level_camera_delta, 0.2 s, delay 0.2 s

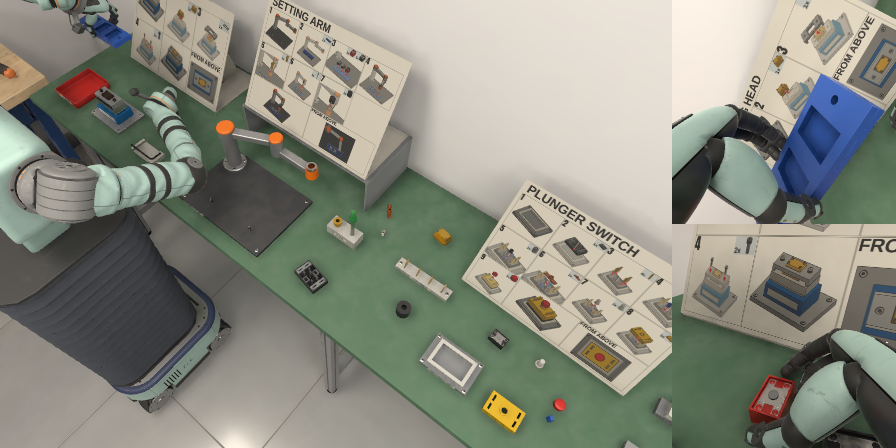R -559 1071 1137, -62 70 36, 51 0 86, 35, tips 13 7 104, 13 72 105, 5 37 62. L -620 797 1122, -26 94 22, -63 0 -78, 48, tips 14 -8 104, 17 -68 105, 4 -69 105. Base. Camera 1089, 0 85 53, 100 0 0

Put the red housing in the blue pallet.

R500500500500500500490t500507500i500493500m500500500 L500500500500500500485t501474495i500518497m499510498 B500500500
